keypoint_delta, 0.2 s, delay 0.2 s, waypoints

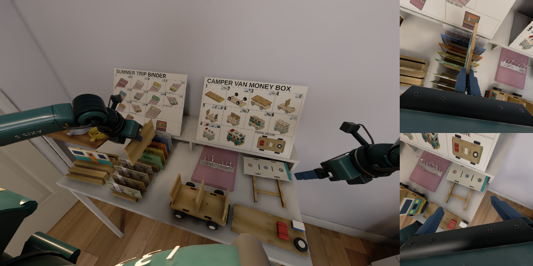R 351 366 275, -19 86 47, 93 1 37, 110. L -232 349 406, 12 85 51, 98 -2 -20, 5. Base. Head 16 39. Camera 567, 0 62 78, 100 0 0

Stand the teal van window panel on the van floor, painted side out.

R500500500499501498498501501 L526502492530499482545499491 B499500500 E500500
